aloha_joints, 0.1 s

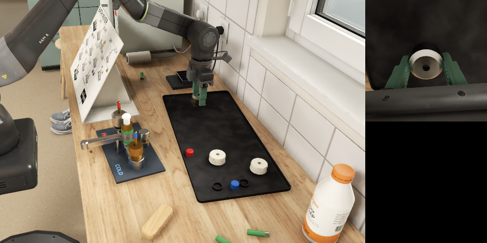R joints -10 58 56 0 65 9, 712 44 60, 0 0 -100, 1 -100 0, 48. Torso joints 542. Base. Camera 299 -918 670, 29 78 -56, 95 -32 4
[-0.167, 1.020, 0.978, 0.000, 1.140, 0.157, 0.44, 0.542, 0.000, 0.000, 0.000]

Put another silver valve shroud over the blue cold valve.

[-0.135, 0.924, 1.099, 0.000, 1.116, 0.161, 0.35, 0.542, 0.000, 0.000, 0.000]
